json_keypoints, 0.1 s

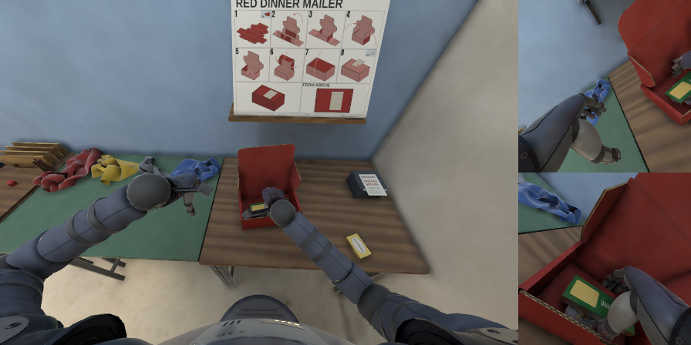R 494 -29 923, 14 1 -99, 98 16 14, 69, tips 15 4 124, 21 88 125, 4 88 125, -13 89 121, -28 91 109. L 429 211 1068, 0 0 -100, -100 -6 0, 73, tips 15 -3 125, 21 -91 126, 4 -90 125, -12 -91 122, -28 -91 109. Base. Head 1 49. Camera 128 1 1544, 66 1 -75, 1 -100 0
{"right": {"points": [477.1, -30.9, 1041.6, 450.5, -36.3, 916.5, 537.5, -22.2, 929.1], "thumb": [15.2, 4.4, 124.4], "index": [21.3, 88.5, 125.4], "middle": [4.5, 88.4, 125.1], "ring": [-13.0, 88.5, 121.3], "little": [-27.7, 90.6, 108.6]}, "left": {"points": [428.3, 211.7, 1187.6, 382.1, 208.5, 1067.5, 475.0, 214.5, 1067.6], "thumb": [15.4, -2.6, 124.5], "index": [21.3, -91.1, 125.7], "middle": [4.4, -90.4, 125.2], "ring": [-12.4, -91.3, 121.6], "little": [-27.5, -91.2, 108.5]}, "base": [0.0, 0.0, 0.000], "head": [0.012, 0.850]}

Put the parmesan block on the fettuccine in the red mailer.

{"right": {"points": [481.5, -31.8, 1072.2, 447.3, -37.3, 948.9, 535.0, -23.1, 956.2], "thumb": [14.5, 4.2, 124.3], "index": [21.4, 88.5, 125.4], "middle": [4.4, 88.2, 125.1], "little": [-27.8, 90.7, 108.5]}, "left": {"points": [428.5, 211.7, 1187.5, 382.6, 208.5, 1067.4, 474.8, 214.4, 1067.6], "thumb": [15.4, -2.7, 124.5], "ring": [-12.3, -91.3, 121.9], "little": [-27.7, -91.9, 108.0]}, "head": [0.009, 0.850]}
